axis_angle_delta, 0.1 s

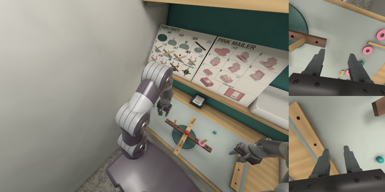R 483 -279 100, 0 0 -100, 21 98 0, 34. L 388 230 158, 6 0 -100, -14 99 -1, 57. Base. Camera -1 54 813, 47 46 -75, 70 -72 0

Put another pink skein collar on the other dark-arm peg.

right position: 0.0 0.0 0.0
left position: 0.2 5.0 -2.8; rotation: 0.51 0.53 0.68 1.4
base: 0.0 0.0 0.0
